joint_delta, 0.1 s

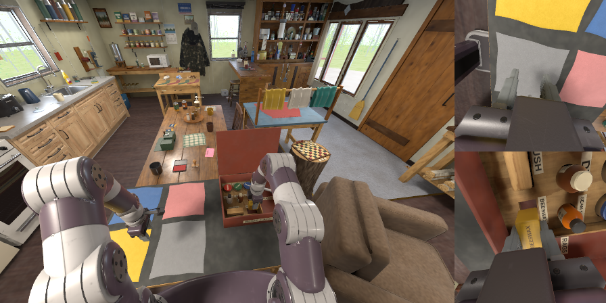R joints 5 49 22 83 1 26 -96, 492 -226 101, 0 1 -100, 100 0 0, 34. L joints 20 20 24 117 0 19 71, 355 294 203, 0 0 -100, 100 0 0, 40. Torso joints 807. Base. Camera 28 -11 894, 77 -10 -63, -13 -99 0

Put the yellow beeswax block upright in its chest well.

R500506501497500497500497
